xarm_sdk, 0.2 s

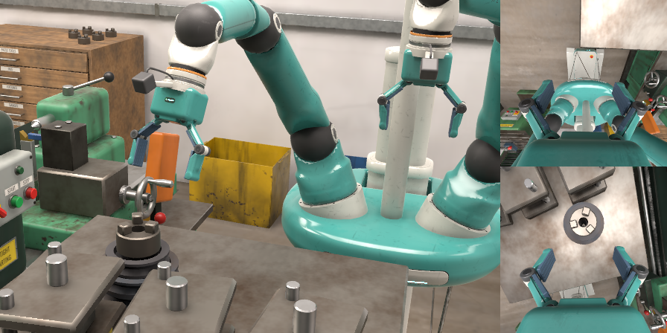R 619 -335 174, 39 -10 -91, -24 -97 0, 96. L 438 33 234, 0 0 -100, 0 -100 0, 96. Camera 1441 31 510, -91 -25 -34, -28 96 4
right.set_servo_cartesian([618.9, -335.3, 174.1, 179.9, -23.9, -13.8])
right.set_gripper_position(846)
left.set_servo_cartesian([437.8, 33.1, 233.9, 179.9, 0.0, 0.0])
left.set_gripper_position(850)

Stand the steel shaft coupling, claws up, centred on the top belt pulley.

finish()
